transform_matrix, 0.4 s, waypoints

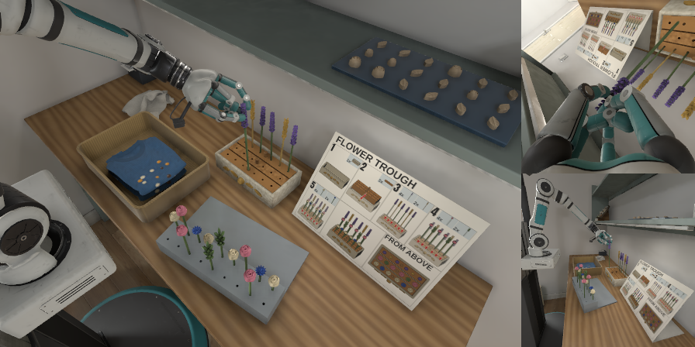R 579 -54 362, 48 -72 -50, 85 53 4, 19, tips 0 -9 146, -11 3 116, 13 19 146, -12 18 146, 21 7 90. Base. Camera 181 -519 847, 46 46 -76, 72 -70 2
matrix: -0.239 0.846 0.476 0.579 0.441 0.531 -0.723 -0.054 -0.865 0.037 -0.500 0.362; gripper: 0.019; thumb: 0.000 -0.009 0.146; index: -0.011 0.003 0.116; middle: 0.013 0.019 0.146; ring: -0.012 0.018 0.146; little: 0.021 0.007 0.090
base: 0.000 0.000 0.000

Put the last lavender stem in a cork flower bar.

matrix: -0.353 0.653 0.670 0.665 0.388 0.754 -0.531 0.069 -0.851 0.072 -0.519 0.335; gripper: 0.005; thumb: 0.000 -0.001 0.141; index: -0.013 0.004 0.112; middle: 0.011 0.014 0.144; ring: -0.010 0.013 0.143; little: 0.020 0.007 0.094
